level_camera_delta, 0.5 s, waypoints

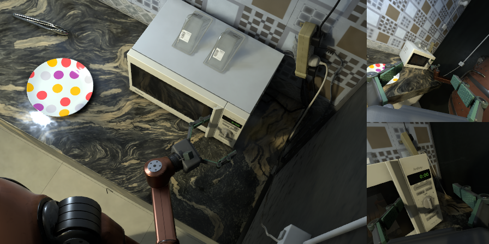R 233 1429 539, 84 3 54, 54 0 -84, 138. L -598 1213 470, 95 7 30, 31 -32 -90, 138. Camera 1601, 6 92 38, 100 -7 0

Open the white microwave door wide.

R509500467500502500500 L501501500500500500500
